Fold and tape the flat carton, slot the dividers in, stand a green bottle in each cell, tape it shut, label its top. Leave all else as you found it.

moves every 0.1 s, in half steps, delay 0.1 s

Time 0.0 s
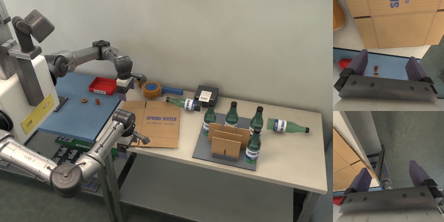C541 R451762487500600500468500405094e407725419 L441755579500600500468500405094e400728647

hold
R500496500 L500496500
R500488500e500488500 L500488500e500488500
R500476500e500474500 L500474500e500474500
R500464500e500464500 L500462500e500462500
R500454500e500458500 L500454500e502458500
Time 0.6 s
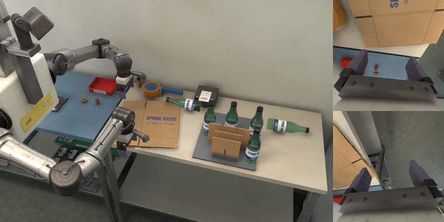C541 R450758487500600500468500405094e407723419 L441751579500600500468500405094e400725647

R500450500e502456500 L500452500e502456500
R500456500e500458500 L500458500e502460500
R500460500e500460500 L500460500e500462500
R500460500e500460500 L500460500e500460500
R500460500e500460500 L502460500e500460500
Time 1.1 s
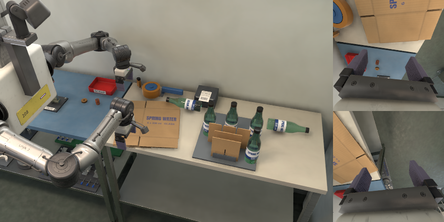C541 R450745487500600500468500405094e407711418 L441738579500600500468500405094e401714647

R500460500e500460500 L500460500e500460500
R500462500e500462500 L500462500e498462500
R500460500e500460500 L500460500e500460500
R500460500e500460500 L500460500e500460500
R500462500e500460500 L500462500e500460500
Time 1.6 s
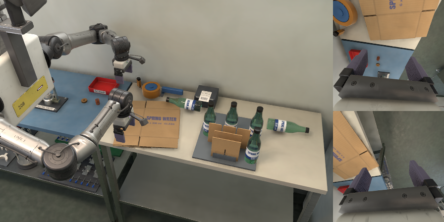C541 R450734487500600500468500405094e407700418 L441727579500600500468500405094e401703647

R500464500e500460500 L500464500e498460500
R500458500e500458500 L500458500e500458500
R500458500e500458500 L500458500e500458500
R500466500e500464500 L500466500e498462500
R500480500e498472500 L500480500e496470500
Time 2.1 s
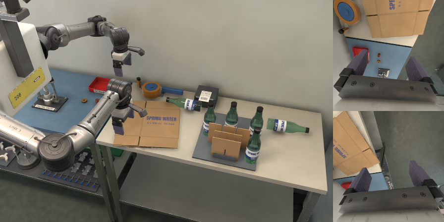C541 R451723487500600500468500405094e407689418 L441716579500600500468500405094e401691647

R500492500 L500492500
hold
hold
hold
L500498500
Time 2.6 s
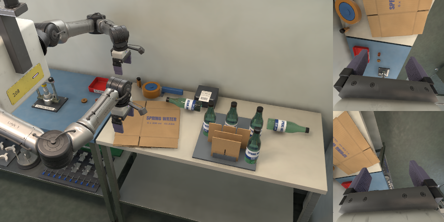C541 R450722487500600500468500405094e407685419 L441714579500600500468500405094e400688647

R496504498502500500460 L500500498500502500461
R475534490508504495460 L507512492498506498500e504498498
R451566482515506489460 L515524485496510496500e508498497
R440580477519508489460 L515528481496514496500e511512489
R439580479521508488460 L518528479496516496500e511526483
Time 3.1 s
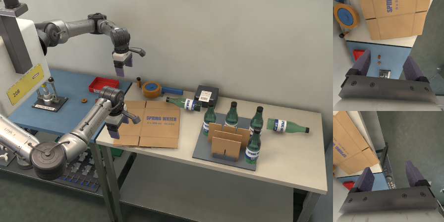C541 R443731484505600508466509407075e402691412 L443718577502600498463499407076e401688647

R441580480521508488460 L520528479496514496500
R441580478521506490463 L517528481496514496500
R441580478521506490500 L517528481496514496500
R441578478521508488500 L517528481498514496500
R441578480519508487500 L517528481498514496500
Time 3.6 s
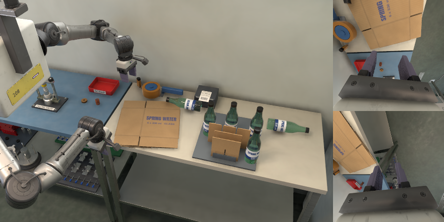C541 R427754478517595526461531413030e380708397 L448726571505600495450498413055e404695643

R441578480519508487500 L517528481496514496500
R441578480521508488500e404530469 L517528481496514496500
R441580478521508490500 L518528479496514496500
R444580476519510489500 L518528479496514494500
R445580478519510489500 L517528481496516494500
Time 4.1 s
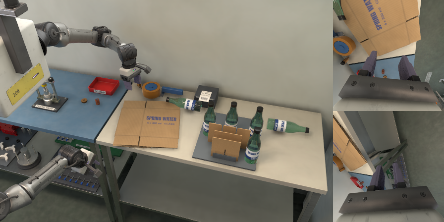C541 R411775472530586542459551424024e354719388 L453734566508599491439498421055e405702638

R445580480519510489500 L517528483496516496500
R445580478521512488500 L517528481496514496500
R445580478521512488500 L519528481496514496500
R443580478519510489500 L517528481496514496500
R445580480519510489500 L518528479496514496500
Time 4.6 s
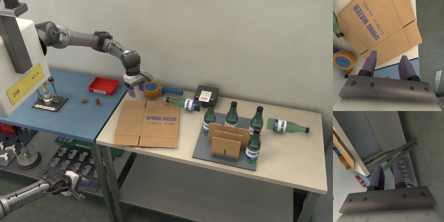C541 R396798466543573553459568440024e330725387 L458742561511598486428498431055e406707634

R447580478519512489500 L518528479496514496500
R449580480521512490500 L517528481496514496500
R459580487519510489500 L517526483496514496500
R484584503511506493500 L517528481496514496500
R507582517504502496500 L517526481498514496500
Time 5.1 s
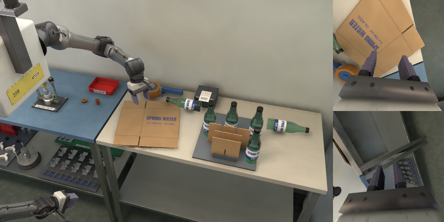C541 R383823461555558560461582457024e320734397 L463750555512597480418499442055e408713629

R515550515 L513514491498508496500
R508516505 L504504496
R498502498 L498502500500500500500
hold
hold
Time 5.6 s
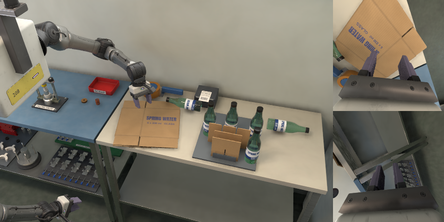C541 R384830463556557560461582458024e324738402 L464753553513597479416500446055e408714627

L500498500 B505500506
B513500517
B523500530
B533500541
B541499551
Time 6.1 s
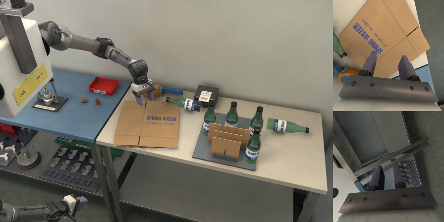C541 R394830465552557564464582455024e334738400 L468752560514597480420500440055e408714629

B547497560
B553495567
L502500500 B557491571
B560487574
B560484576
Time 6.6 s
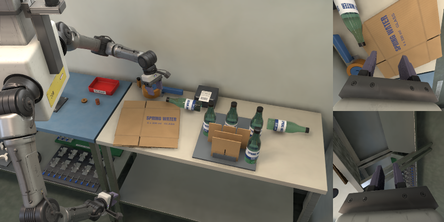C541 R432829471535557574476582448024e386738394 L480752582519597485437500422055e404714634

B558481575
B553479572
B547478567
B541478560
B534479551
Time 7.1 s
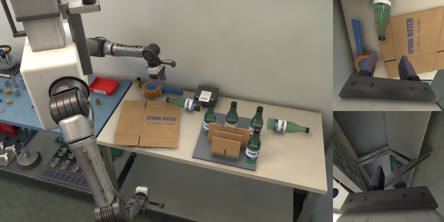C541 R468829480513557581491582444024e447738395 L485752600522597490460500408055e398714631

B527482541
B519487530
B511492518
B504497507
hold
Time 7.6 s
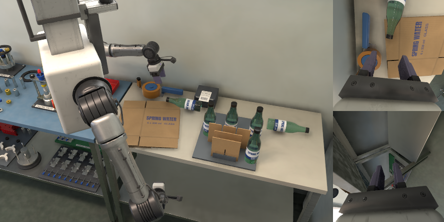C541 R483829485503557582498582443024e477737399 L485752606523597493472500404055e394714625

hold
hold
hold
L519546493500502502500
L535592487502502504500
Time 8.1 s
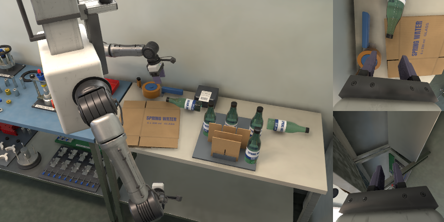C541 R482829485503557582498582443024e476738399 L485753606523597493471500404055e394714625

L538602481502502504500
L531590484502502504500
L521572492502502502500
L514556495
L510548497
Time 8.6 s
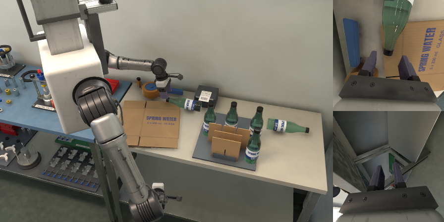C541 R482829485503557582498582443024e476738399 L493777602519598494469500405055e403725617

L508546497
R500500500 L508546497
L508544497500500500494
L506526498
L502508500
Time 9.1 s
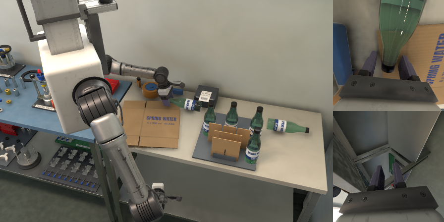C541 R482830485503557582498582443024e476738399 L496790601519598493469500405055e406729612

hold
L498500500500500500494
L500500500
L500498500500500500494
hold
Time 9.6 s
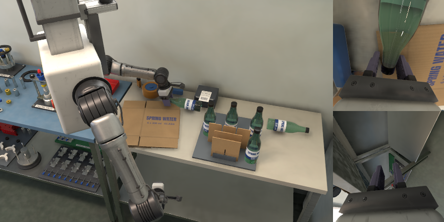C541 R482830485503557582498582443024e476738399 L496790602520598494469500405039e406730611

L500500500500500500494
hold
L500500500500500500494
hold
hold
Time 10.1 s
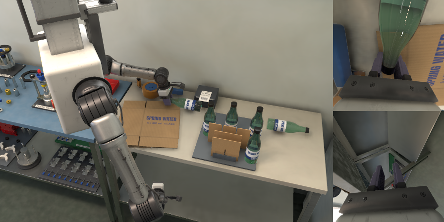C541 R482829485503557582498582443024e476738399 L496790602520598494469500405029e406730611

hold
L500500500500500500494
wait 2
L498482502
L494464502
L490446503
L486436505
L486432505
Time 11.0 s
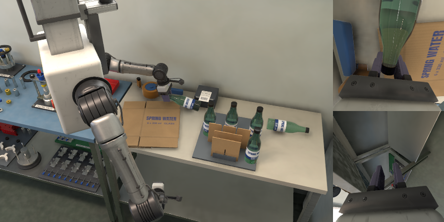C541 R482829485503557582498582443024e476738399 L494781602519598494469500405029e405728614

L490430503
L496434500
L500442498
L506452496
L510458497
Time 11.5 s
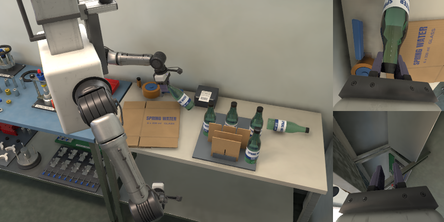C541 R482829485503557582498582443024e476738399 L492764602519598494469500405029e403722619

L519464493500500500500
L529470490502500504500
L539476487505500514500
L545476485508500527500
L549478484512500533500
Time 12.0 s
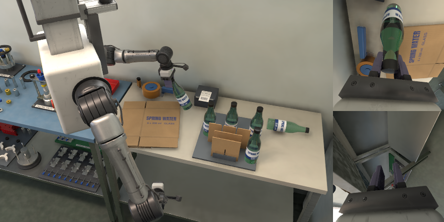C541 R482830485503557582498582443024e476738399 L500756599507600497469500405029e418720618

L551482484512500533500e604478476
L549488482510500531500e602462481
L549492484510500531500e598452481
L543496485510500527500e584454478
L533500488508500521500e566462479
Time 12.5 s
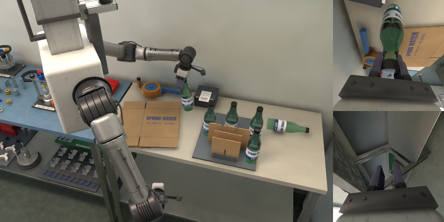C541 R482829485503557582498582443024e476738399 L514752595475596507469499405029e446710612

L521502492505500512500e543474483
L512502495504500506500e527482490
L506502498502500502500
L502502500
hold
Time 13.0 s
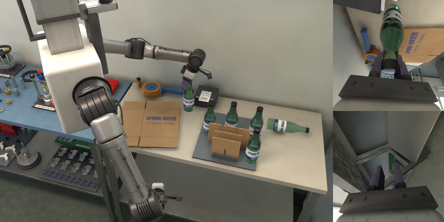C541 R482830485503557582498582443024e476737399 L517752594467594510470500405029e453705609

hold
L500498500
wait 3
L502500500500500500517
hold
hold
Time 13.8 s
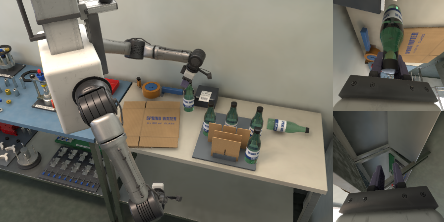C541 R482829485503557582498582443024e476737399 L517752593467594510470500405029e453705609

hold
hold
hold
hold
hold
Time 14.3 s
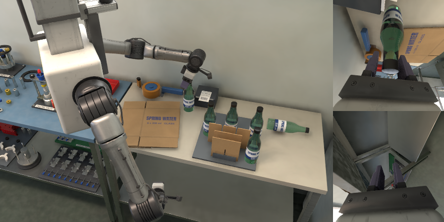C541 R482830485503557582498582443024e476737399 L518752594467594510470500405046e453705609

L502498500498500496500
L510496497493500481500e484492521
L517494493490502469500e474488532
L519490493489502465500e468494530
L519486491487500465500
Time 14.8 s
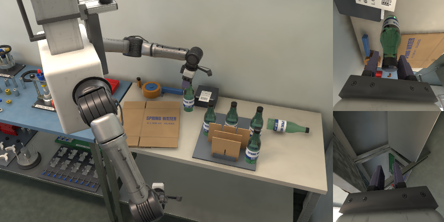C541 R482829485503557582498582443024e476738399 L520751593483598506469500405046e450704612

L519486489487500465500
L517488491490500471500
L510494497495500484500
hold
L500500500
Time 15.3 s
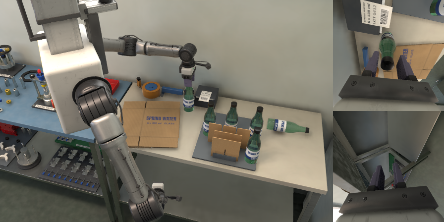C541 R482830485503557582498582443024e476737399 L524748591507600498469500405046e443706617

L500498500500500500460
L500500502500500500460
L500500502500500500460
L500500500500500502460
hold
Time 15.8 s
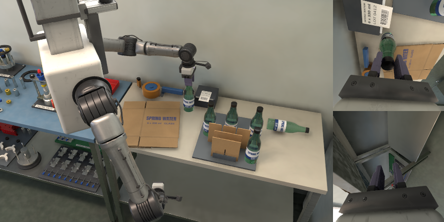C541 R482830485503557582498582443024e476737399 L524748591507600498469500405029e443706617

hold
hold
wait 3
L499476492
L499454480
L509454457500500498500
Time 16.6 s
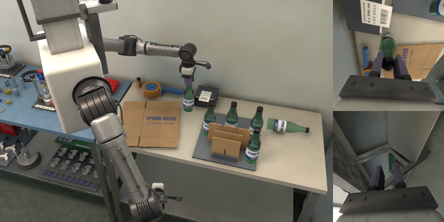C541 R482830485503557582498582443024e476737399 L523745589506600497469499405029e444704617

L517472433
L537486431
L560492444
L581494460
L593496469
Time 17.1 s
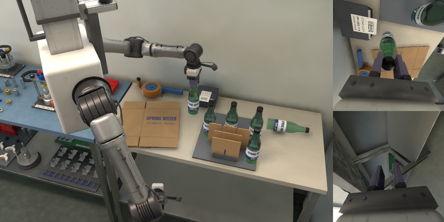C541 R482830485503557582498582443024e476737399 L534740574506600498469500405029e458703605

L594498471
L586500472
L558506480
L527512492
L508518501
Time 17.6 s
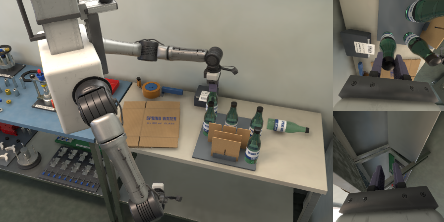C541 R482829485503557582498582443024e476737399 L554741568507600497468500405029e472698591

L502522502500500500522
L502514502
hold
L500500500
hold
